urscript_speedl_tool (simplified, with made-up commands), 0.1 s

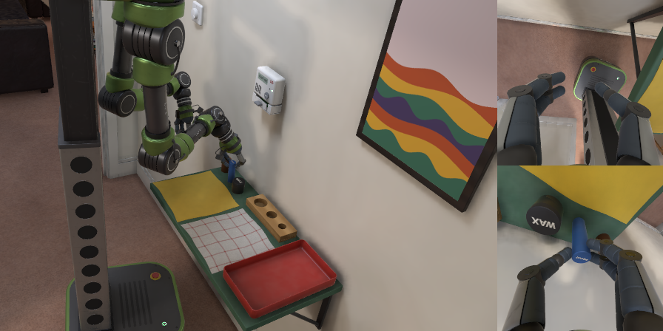R 65 1016 1515, 16 94 30, -88 0 48, 19, tips 0 -19 145, 12 18 146, -12 18 146. L -147 1032 1704, 0 100 0, 53 0 -85, 44, tips 0 31 146, 12 -30 147, -12 -30 147. Base. Camera 1929, 7 56 83, 99 -13 0

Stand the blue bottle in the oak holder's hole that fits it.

right: speedl(in_tool([-0.051, -0.010, -0.143, 0.00, 0.00, 0.00]), a=5)
right: rq_move(246)
right: set_thumb([0.000, 0.000, 0.000])
right: set_index([0.000, 0.000, 0.000])
right: set_middle([0.000, 0.000, 0.000])
left: speedl(in_tool([0.000, 0.000, 0.000, 0.00, 0.00, 0.00]), a=5)
left: rq_move(167)
left: set_thumb([0.000, 0.000, 0.000])
left: set_index([0.000, 0.000, 0.000])
left: set_middle([0.000, 0.000, 0.000])
set_base([0.000, 0.000, 0.00])
